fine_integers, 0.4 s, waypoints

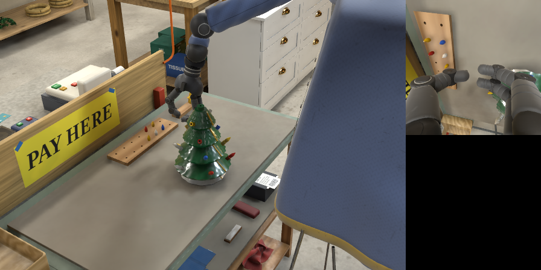R 788 -383 126, 14 25 -96, -99 -2 -15, 15, tips 0 -20 159, 15 18 161, -15 18 160. Base. Camera -152 899 1070, 46 -70 -54, -85 -53 -3
78758,-38282,12580,-20533,19825,1106,1490,0,-1962,15860,1517,1779,16055,-1517,1777,16024,0,0,0

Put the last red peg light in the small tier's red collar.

88537,-37299,10453,-15042,25367,2434,1451,0,-1955,15862,1517,1766,16046,-1517,1804,16038,3,0,-1
